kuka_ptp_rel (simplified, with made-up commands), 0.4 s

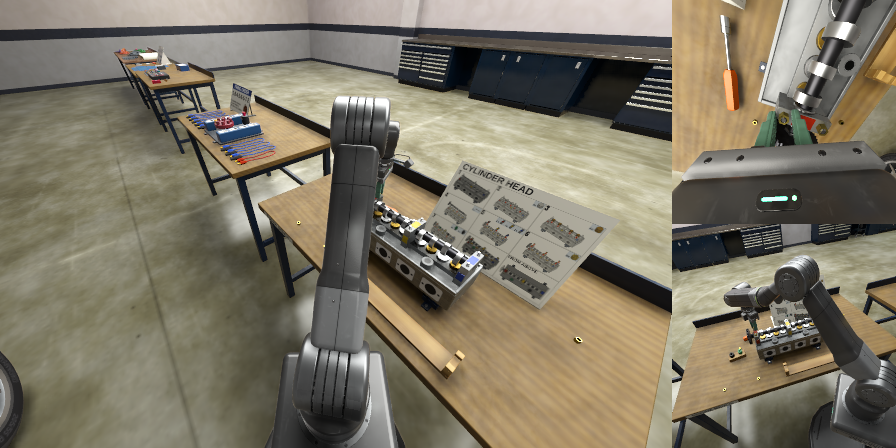R joints 10 50 53 0 77 -72, 674 -179 196, 0 0 -100, -88 47 0, 21. Torso joints 453. Base. Camera -83 -2 703, 75 -1 -66, -2 -100 0

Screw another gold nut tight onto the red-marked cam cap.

PTP_REL {A1 0.01, A2 -0.12, A3 0.08, A4 0.18, A5 -0.14, A6 -44.74}
GRIP(21.2)
